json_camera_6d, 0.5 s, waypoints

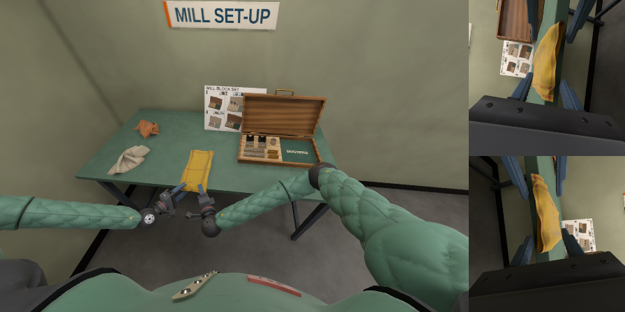R -172 181 814, -37 -56 75, -6 -79 -62, 56. L -264 173 820, 55 -48 68, -10 78 62, 54. Base. Head 3 47. Camera 1585, 0 -68 -74
{"right": {"position": [-0.172, 0.181, 0.814], "rotation": [-0.928, 0.272, -0.254, -0.062, -0.786, -0.615], "gripper": 0.056}, "left": {"position": [-0.264, 0.173, 0.820], "rotation": [0.829, 0.412, -0.380, -0.100, 0.776, 0.623], "gripper": 0.054}, "base": [0.000, 0.000, 0.000], "head": [0.054, 0.821]}

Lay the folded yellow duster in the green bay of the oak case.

{"right": {"position": [-0.172, 0.183, 0.811], "rotation": [-0.927, 0.275, -0.257, -0.063, -0.787, -0.614], "gripper": 0.019}, "left": {"position": [-0.264, 0.175, 0.817], "rotation": [0.829, 0.414, -0.377, -0.100, 0.771, 0.629], "gripper": 0.019}, "base": [0.000, 0.000, 0.000], "head": [0.057, 0.818]}
